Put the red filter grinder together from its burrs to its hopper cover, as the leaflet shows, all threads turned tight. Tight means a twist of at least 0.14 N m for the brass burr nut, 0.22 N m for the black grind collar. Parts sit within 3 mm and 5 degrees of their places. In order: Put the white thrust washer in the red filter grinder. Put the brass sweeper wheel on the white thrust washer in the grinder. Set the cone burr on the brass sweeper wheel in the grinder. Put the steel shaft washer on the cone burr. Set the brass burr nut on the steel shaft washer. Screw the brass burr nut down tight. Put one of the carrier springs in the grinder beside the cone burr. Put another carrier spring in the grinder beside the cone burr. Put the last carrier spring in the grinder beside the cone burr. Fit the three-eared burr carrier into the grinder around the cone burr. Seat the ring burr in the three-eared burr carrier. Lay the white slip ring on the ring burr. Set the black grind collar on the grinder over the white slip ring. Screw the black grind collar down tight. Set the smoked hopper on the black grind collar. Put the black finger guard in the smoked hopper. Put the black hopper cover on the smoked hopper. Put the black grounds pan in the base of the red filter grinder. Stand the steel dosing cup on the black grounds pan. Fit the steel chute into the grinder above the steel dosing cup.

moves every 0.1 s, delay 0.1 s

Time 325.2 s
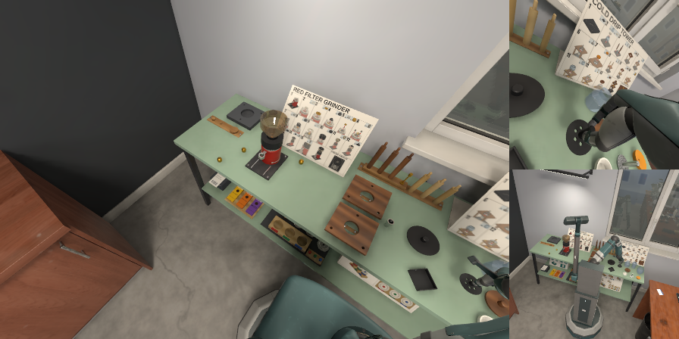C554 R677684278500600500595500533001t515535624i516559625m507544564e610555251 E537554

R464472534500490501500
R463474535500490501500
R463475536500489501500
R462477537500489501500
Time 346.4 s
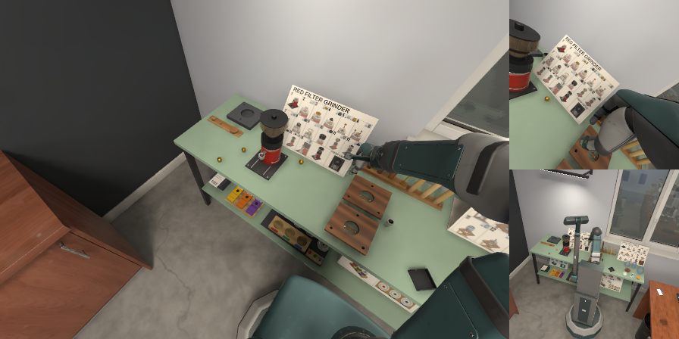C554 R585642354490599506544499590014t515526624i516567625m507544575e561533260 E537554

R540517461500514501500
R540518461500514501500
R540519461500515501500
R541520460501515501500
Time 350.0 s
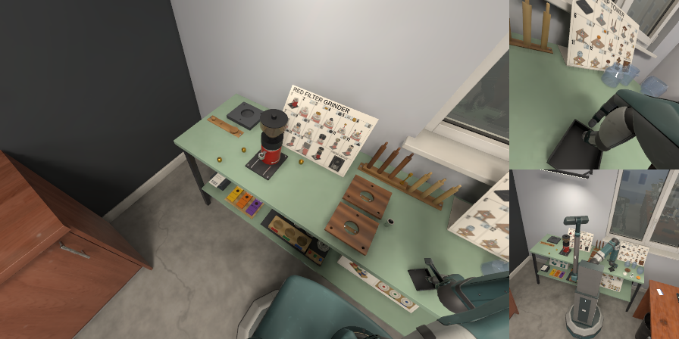C554 R658708281499597525600500507003t515534624i516561625m507544574e620570258 E537554

Rt500503501i500499501
Ri499501502
Rt499503501i500497501m500500501
Rt499505500i500495500
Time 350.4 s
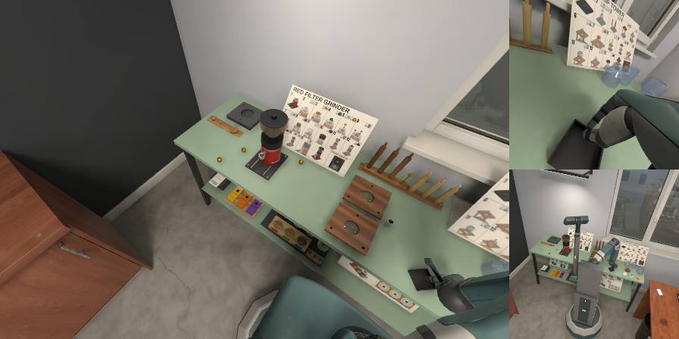C554 R658708281499597525600500507000t516538624i516558625m506544574e620570258 E537554

Ri501494500
Rt500505498i501495498
R500500499502503500500t501510496i502489496m500500498
R499501497505507500500t502516493i503484493m500500497
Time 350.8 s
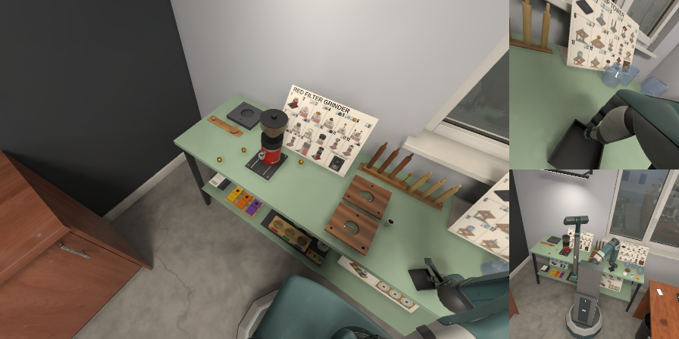C554 R658708281499597525600500507000t515541625i516555626m506544574e620570258 E537554

R499501496508510500500t502517493
R499500495510512500500t502516494m500500497
R499501495511512499500i502484493m500500497
R498501495511512498500m500500497
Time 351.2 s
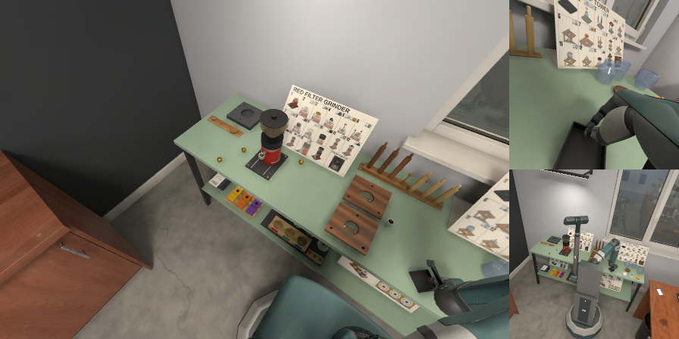C554 R658708280503594535600500493000t515542624i517554626m506544571e621572258 E537554

R498501495511511498500m500500497
R498502495511511498500
R498502496509509498500t503516494i503485494m500500497
R499501497507506498500t502512496i502488496
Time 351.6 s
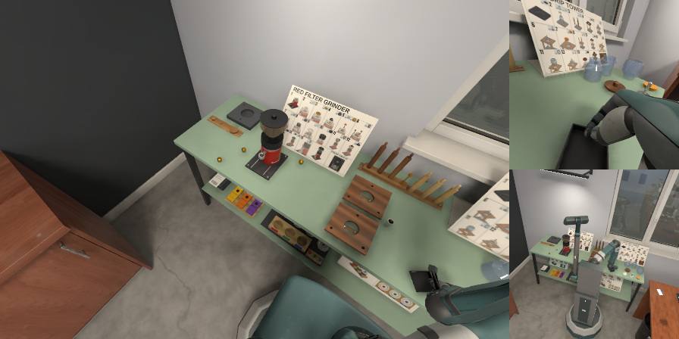C554 R658708278512586549597500476000t514542624i516554625m506544568e624576257 E537554

Rt501504499i501496499m501500500
R500501500501501499500t500498500i499501500m500500502
Rt500496500i499503500
R500500500t500495500i499504500
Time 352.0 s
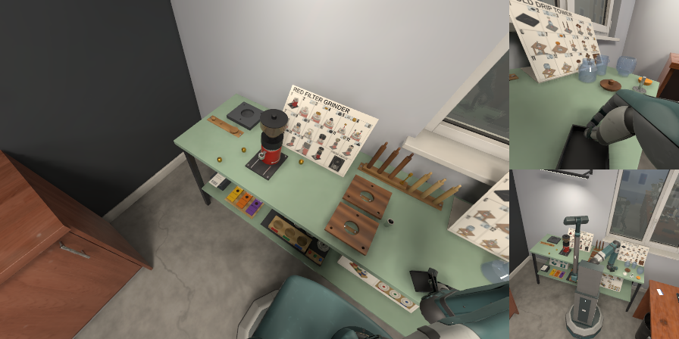C554 R657708278517583554596500471000t514541624i516556626m507544567e625579257 E537554

Rt501489500i499509499m500500502
Rt501492500i500506499m500500502
Ri500504500m500500502
Rm500500502
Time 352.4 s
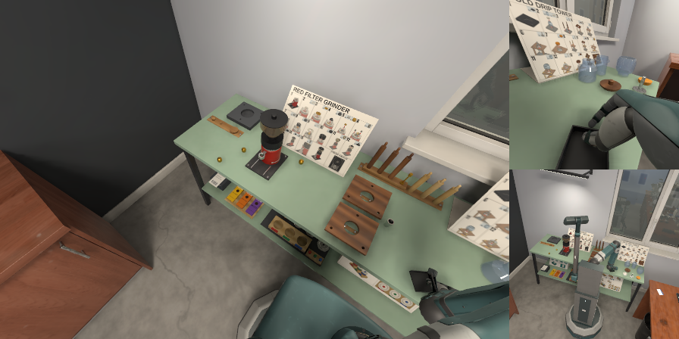C554 R657708278517583554596500471006t515532624i515562625m506544569e625579257 E537554

Rm500500502
R500498500t500494500i499505500m500500502
R500489500t500482500i499517500m500500502
R499481500499499500500t500471500i499528500m500500502
R499484501495495498500t500475500i500525500m500500502
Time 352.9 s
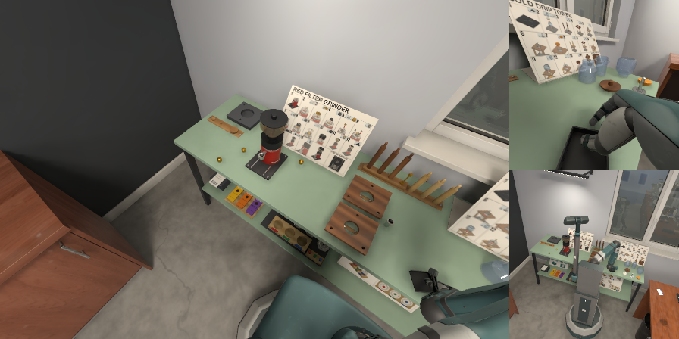C554 R657706278517583554596500471016t515525624i515569626m506544572e624577257 E537554

R499493502492492496500
R498498503490489495500
R497499503488488495500
R497499503488488495500
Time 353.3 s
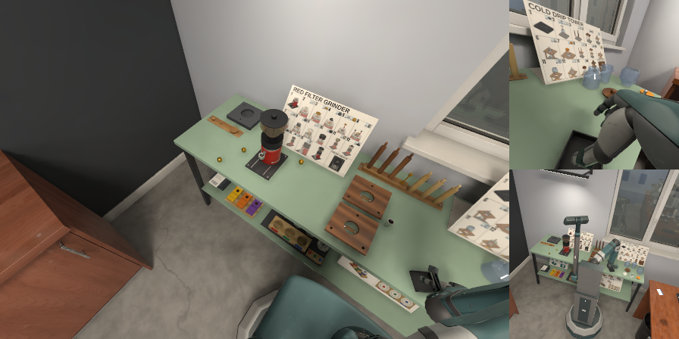C554 R657702278516587546598492482053t515501624i515593626m506544574e622572256 E537554

R497499503488488495500
R498499503488487494500
R497499503488487494500
R497499503488488494500
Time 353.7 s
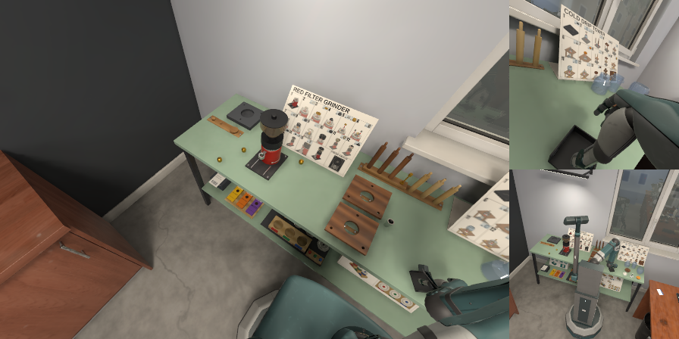C554 R656702279516593533598483503053t515500624i515593626m506544574e621571257 E537554

R497499503489488494500
R497500503488488494500
R497500503488488495500
R497500504488488495500
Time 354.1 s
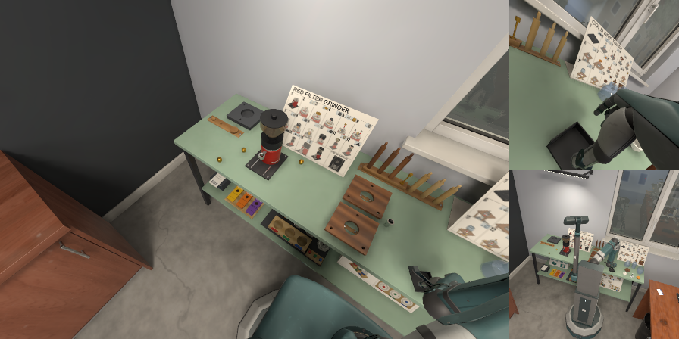C554 R655702279519596519594476525053t515500624i515593626m506544574e620570259 E537554

R496500504488488494500
R496500503489488493500
R496500502488488494500
R496500503488488494500
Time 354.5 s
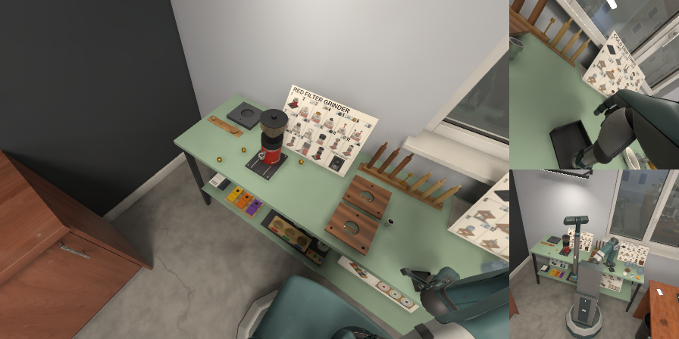C554 R653702280526596506585474546053t515500624i515593626m506544574e619570261 E537554

R496500503488488493500
R496501503488488493500
R496501502489488494500
R496500502489488494500
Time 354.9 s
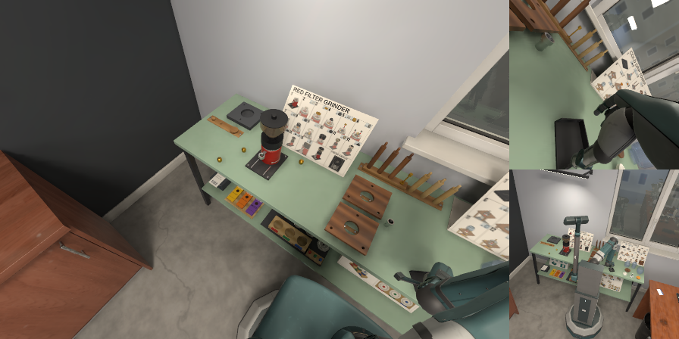C554 R652702280536593494572477565053t515500624i515593626m506544574e618570263 E537554

R496500502488488493500
R496501502488488493500
R496501502489488493500
R496501502489488493500
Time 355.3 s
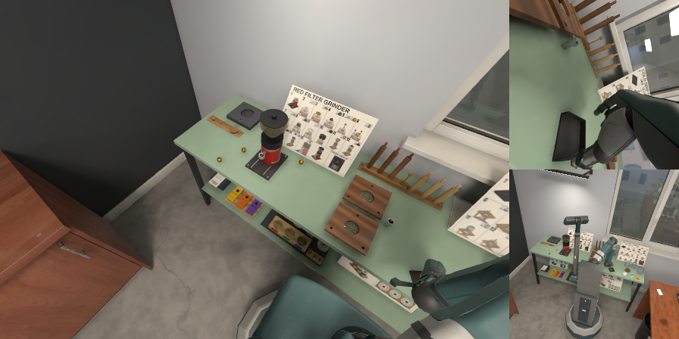C554 R651702281547587486556483581053t515500624i515593626m506544574e617571265 E537554

R496501502489488493500
R496501502489488493500
R496501501489489493500
R496501501491491494500
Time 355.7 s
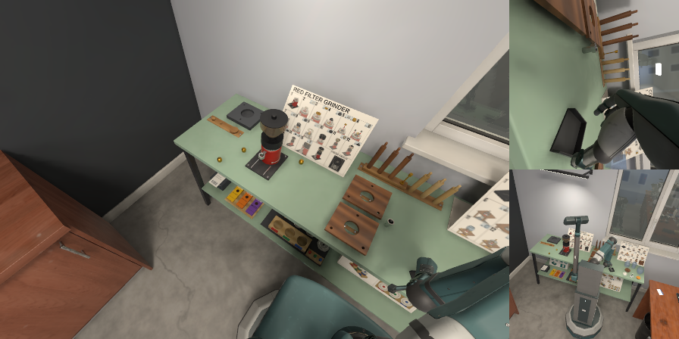C554 R650702281559578481539493592053t515500624i515593626m506544574e617572267 E537554

R497501501494494496500
R499501500497497498500
R500500500
hold
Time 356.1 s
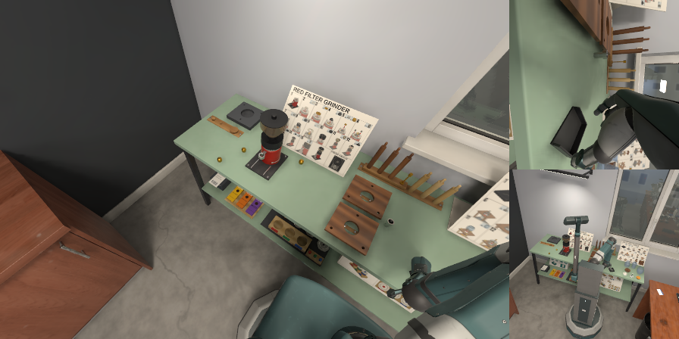C554 R649702282566572480530500595053t515500624i515593626m506544574e617573269 E537554

hold
R501500500502503502500t500506500i500496500
R502500499505506504500t500512500i500490500
R504499499507508506500t500512500
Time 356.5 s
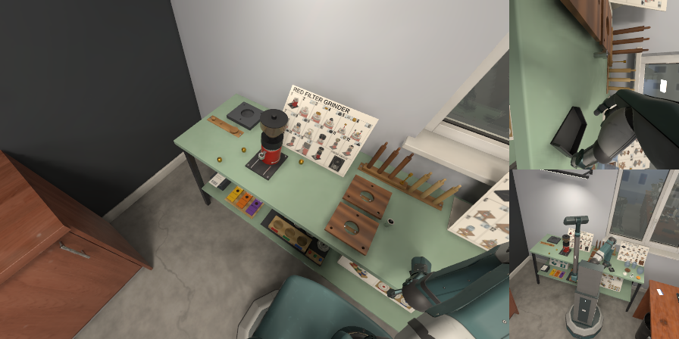C554 R649702282565573479531499595052t515501624i515593626m506544574e617573269 E537554

R504499499509510508500t500511500i500490500
R504499498510511508500t500510500i500490500
R504500498510512508500t500510500i500490500
R505500498510512508500t500509500i500487500
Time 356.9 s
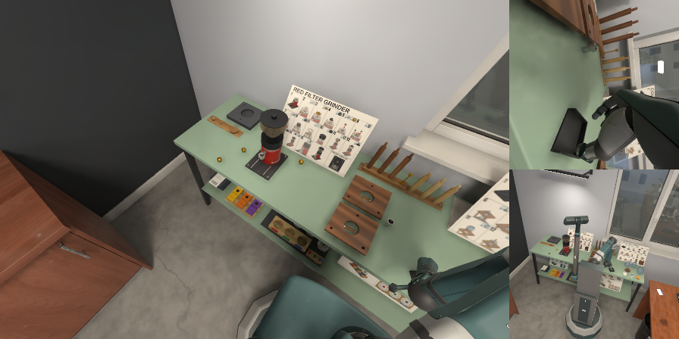C554 R650702281554582481545491589032t515515624i515580626m506544574e617571266 E537554

R505499498510512508500t500509500i500493500
R504499498510512507500t500507500i500493500
R504500498510512507500t500503500i500495500
R504501498510512508500t500500499i500496499
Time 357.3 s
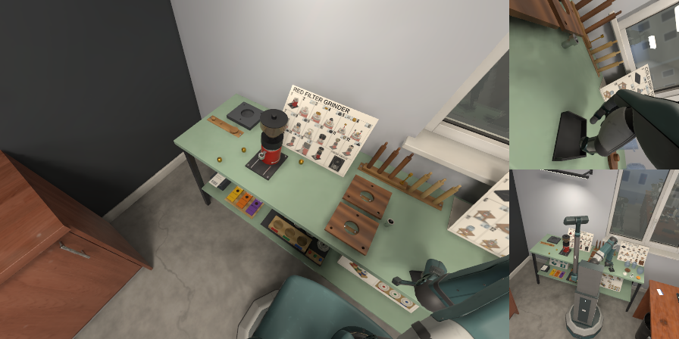C554 R651702281542590485560485579017t515524625i515570626m506544574e617569264 E537554

R505500498510512507500t501505499i501493498m500500499
R505500497509512507500t500502500i500499500m500499500
R504500497509512507500
R504500497510512507500m500500501
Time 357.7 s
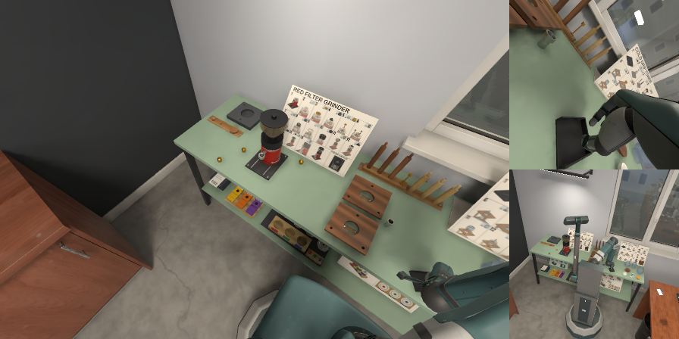C554 R653703280528596493576482562009t515529624i516563625m506544574e617568262 E537554

R504500498510513507500
R504500498510512507500
R504500497509512506500
R504501496509513506500
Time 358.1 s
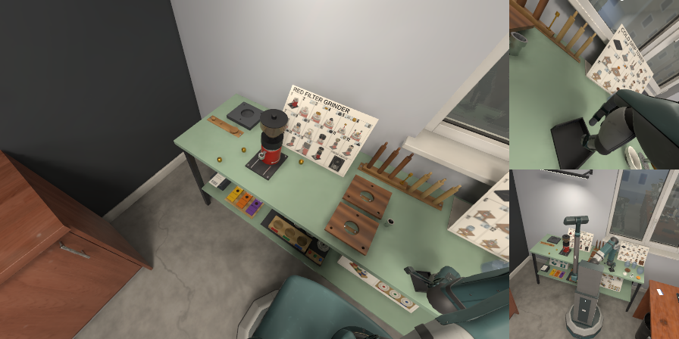C554 R654703279517598504588483544011t515528624i515565626m506543574e618568260 E537554

R504501497510513507500
R504501497509513507500
R504500497509513506500
R503501496509513506500
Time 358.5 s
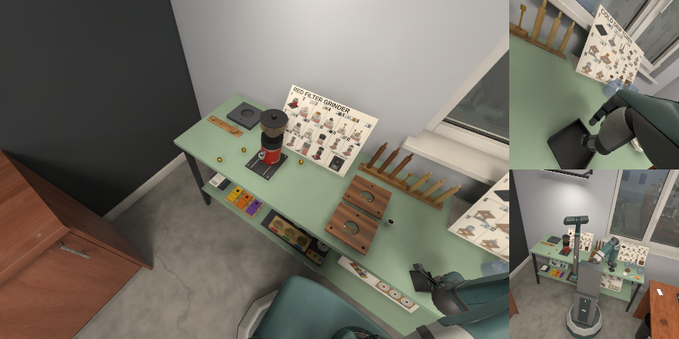C554 R656703279509598515596488524011t515528624i515565626m506544575e618568258 E537554

R503501496509513506500
R503501497509513506500
R503501498509512505500
R502501498507510504500
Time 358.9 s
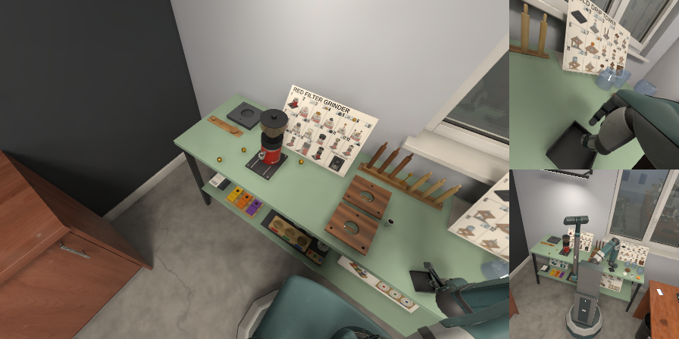C554 R657704278504596528600495503011t515528624i515565626m506544575e619568256 E537554

R502501498505507503500
hold
R501501499
R500507499500500500500
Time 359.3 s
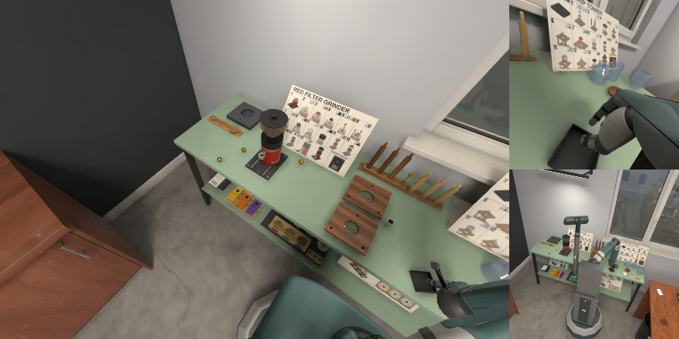C554 R657704278503594535600500492011t515528624i515565626m506544575e620568256 E537554

R500513499
R500511500
R500504500
hold
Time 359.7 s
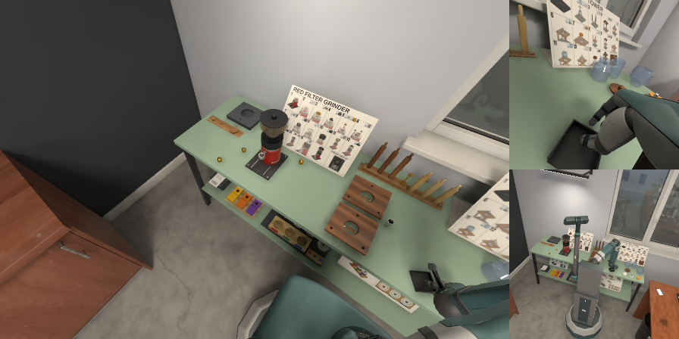C554 R657708277503594535600500492011t515528624i515565626m506544575e622572256 E537554

Rt500505500i500493500
hold
Rt500505500i501493500
Rt500505500i501492500
